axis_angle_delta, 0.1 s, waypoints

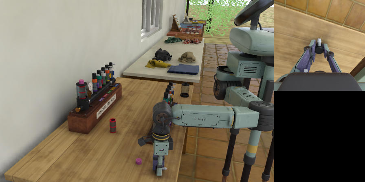R 550 404 823, -1 -1 -100, -12 99 -1, 22. Base. Camera 559 1189 1459, 10 -93 -36, -99 -12 2

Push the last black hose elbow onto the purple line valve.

position: 0.0 -0.6 2.2; gripper: 1.2
base: 0.0 0.0 0.0
